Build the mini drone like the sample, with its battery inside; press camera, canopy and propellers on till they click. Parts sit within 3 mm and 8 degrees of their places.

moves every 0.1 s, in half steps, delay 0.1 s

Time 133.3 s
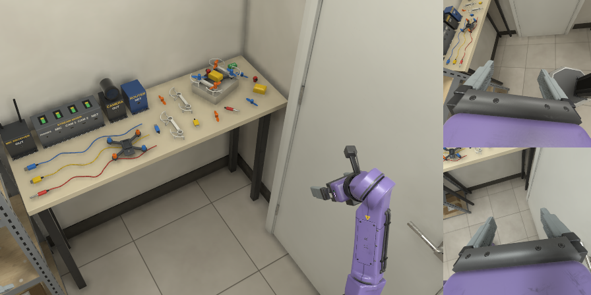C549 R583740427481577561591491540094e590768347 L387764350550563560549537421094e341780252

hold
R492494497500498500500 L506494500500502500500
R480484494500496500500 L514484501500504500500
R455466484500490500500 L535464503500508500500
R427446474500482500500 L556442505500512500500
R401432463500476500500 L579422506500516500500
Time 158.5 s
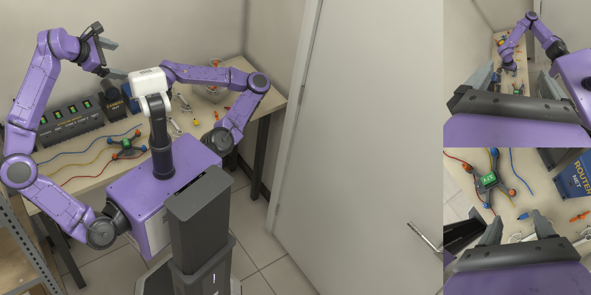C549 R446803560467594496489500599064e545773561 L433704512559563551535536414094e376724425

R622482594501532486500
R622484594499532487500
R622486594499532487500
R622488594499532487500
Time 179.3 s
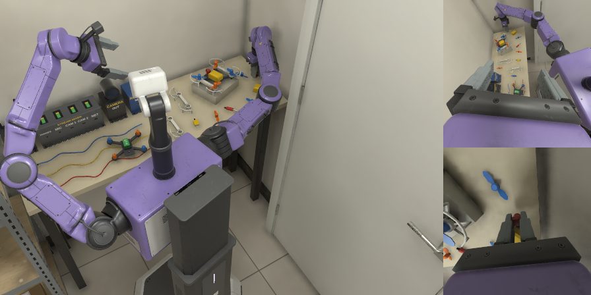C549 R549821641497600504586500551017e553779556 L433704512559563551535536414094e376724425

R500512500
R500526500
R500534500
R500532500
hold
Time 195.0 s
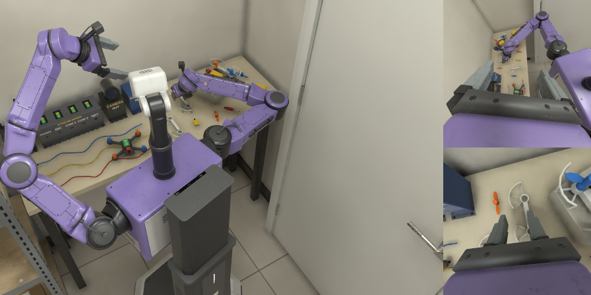C549 R466817603471581551587500550042e561782548 L433704512559563551535536414094e376724424

R516506520
hold
R501500501
hold
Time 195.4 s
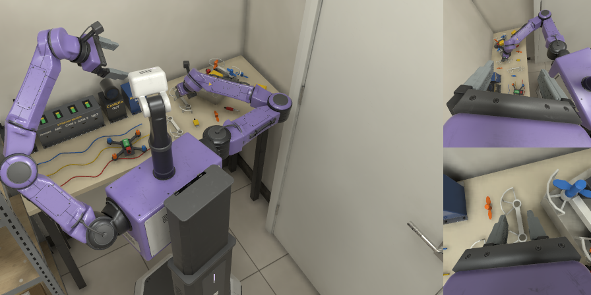C549 R468818605470579553587500550042e563781546 L433704512559563551535536414094e376724424

hold
hold
R500500500
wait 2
R498510507500498500486
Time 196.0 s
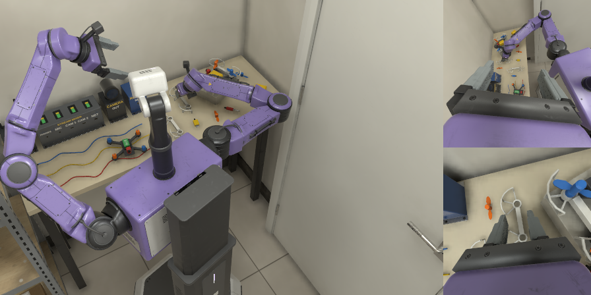C549 R467818605470579553587500550042e562781546 L433704512559563551535536414094e376724424

R497520514
R495536515
R497546511500498500500
R498546504
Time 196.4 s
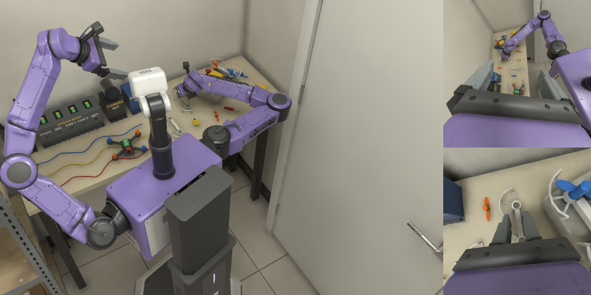C549 R467822607469579553586500551028e562782547 L433704512559563551535536414094e376724424

R500538500
R500524500
hold
hold
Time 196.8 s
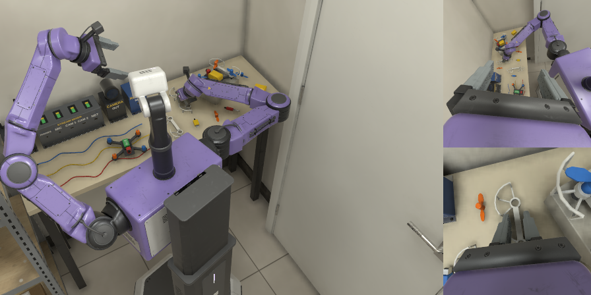C549 R467827607469579553586500551028e562782547 L433704512559563551535536414094e376724424

hold
hold
R500498500501500501472
hold
hold
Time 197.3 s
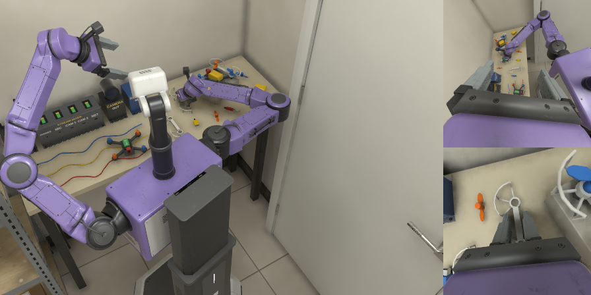C549 R467828607469579553586500551011e562782547 L433704512559563551535536414094e376724424

R500500500500500500500
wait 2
R500484500
R499466499
R493442493
